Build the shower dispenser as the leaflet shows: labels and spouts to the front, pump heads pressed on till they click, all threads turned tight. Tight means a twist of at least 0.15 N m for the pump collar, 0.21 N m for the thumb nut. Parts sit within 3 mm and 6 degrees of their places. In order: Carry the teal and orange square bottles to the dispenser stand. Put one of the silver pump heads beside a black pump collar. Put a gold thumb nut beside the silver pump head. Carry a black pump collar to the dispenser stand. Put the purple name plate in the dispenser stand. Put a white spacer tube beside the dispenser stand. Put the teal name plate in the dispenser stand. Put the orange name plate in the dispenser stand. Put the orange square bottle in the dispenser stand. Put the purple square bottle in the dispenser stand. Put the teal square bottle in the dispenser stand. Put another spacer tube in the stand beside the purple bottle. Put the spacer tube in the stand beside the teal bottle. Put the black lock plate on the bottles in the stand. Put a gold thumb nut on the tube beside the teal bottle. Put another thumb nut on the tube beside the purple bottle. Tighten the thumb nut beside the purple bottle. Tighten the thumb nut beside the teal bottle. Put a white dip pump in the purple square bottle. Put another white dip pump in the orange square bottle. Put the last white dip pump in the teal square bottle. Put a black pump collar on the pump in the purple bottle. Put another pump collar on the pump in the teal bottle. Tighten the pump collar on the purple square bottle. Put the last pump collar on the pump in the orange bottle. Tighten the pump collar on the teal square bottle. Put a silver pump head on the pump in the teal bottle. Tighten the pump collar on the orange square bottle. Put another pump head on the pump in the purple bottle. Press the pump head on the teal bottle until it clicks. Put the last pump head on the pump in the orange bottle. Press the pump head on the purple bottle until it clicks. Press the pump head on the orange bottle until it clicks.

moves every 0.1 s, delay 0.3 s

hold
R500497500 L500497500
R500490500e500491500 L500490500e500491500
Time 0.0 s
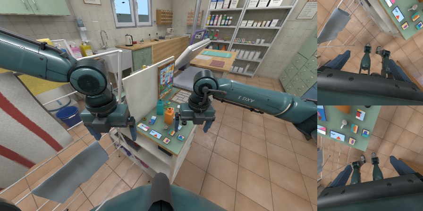C539 R534592318500600500600500499110e605550294 L467578301500600501600500498110e407488274 E501539

R500484500e500483500 L500484500e501482501
R500483500e500482500 L500484500e501481501
R500489500e500488500 L500489500e500488501
hold
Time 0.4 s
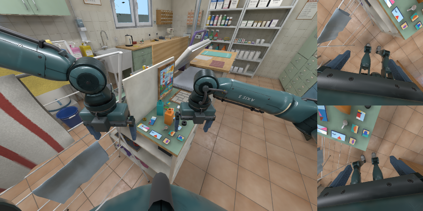C539 R534592318500600500600500499110e605551294 L467578301500600501600500498110e406489273 E501539

L500499500
hold
hold
hold
